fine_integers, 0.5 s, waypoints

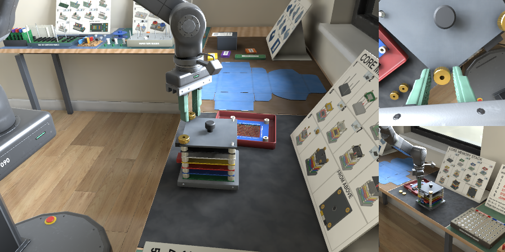R 591 137 881, -1 0 -100, -49 -87 1, 31. Base. Camera 789 -516 1241, -26 83 -50, 96 27 -4
59063,13739,88078,30345,-7942,-61,3125,0,0,0

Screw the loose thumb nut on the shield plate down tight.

59056,13741,88151,31418,232,-91,1425,2,0,-1
